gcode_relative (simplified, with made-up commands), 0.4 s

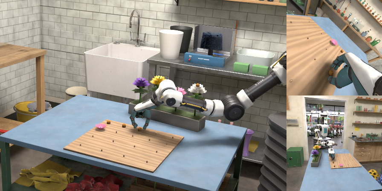R 631 -415 934, 4 -2 -100, 85 -53 5, 28, tips 15 25 125, 24 68 125, 6 68 126, -10 40 66, -22 39 59. Base. Camera 1245 1324 1702, -32 -89 -32, -95 32 6

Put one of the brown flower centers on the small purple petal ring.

G91 G1 X0.1 Y-0.2 Z-7.1 A0.0 B0.0 C0.0 S15.1
M100 (thumb) -0.1 7.2 -1.0
M100 (index) 0.1 -6.9 -0.7
M100 (middle) 0.0 -7.3 -0.9
